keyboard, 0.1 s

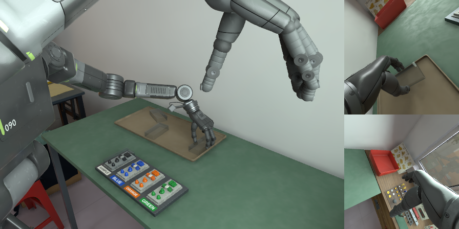R 101 126 332, -1 100 -1, 99 1 -14, 96, tips 15 -12 123, 21 106 124, 4 106 125, -13 107 122, -28 104 102. L 106 630 984, 1 100 -1, -74 2 67, 52, tips 15 -13 125, 24 -80 125, 6 -80 125, -10 -40 59, -21 -40 54. Base. Camera 661, -1 45 89, 100 3 0

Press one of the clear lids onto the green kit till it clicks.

L> r7 x15
